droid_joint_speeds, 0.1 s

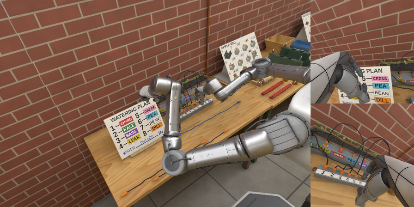R joints 75 26 -81 102 36 -95 111, 669 31 178, 10 2 -99, 95 -31 9, 11, tips 17 32 123, 18 71 124, 6 47 80, -11 44 72. L joints 40 51 -7 114 41 -95 63, 691 378 360, 24 -27 -93, -90 -43 -10, 12, tips 16 -31 122, 18 -71 123, 7 -47 80, -11 -44 71. Torso joints 761. Base. Camera -105 800 1003, 70 -39 -60, -56 -82 -12

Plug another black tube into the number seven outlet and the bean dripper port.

[0.08, -0.36, -0.13, -0.18, 0.09, -0.23, -0.09, 0.89, 0.000, 0.000, 0.000, 0.000, 0.000, 0.000, 0.000, 0.000, 0.000, 0.000, 0.000, 0.000, -0.30, 0.37, 0.36, 0.09, 0.33, -0.04, -0.41, 0.89, 0.000, 0.000, 0.000, 0.000, 0.000, 0.000, 0.000, 0.000, 0.000, 0.000, 0.000, 0.000, -0.001, 0.000, 0.000, 0.00]
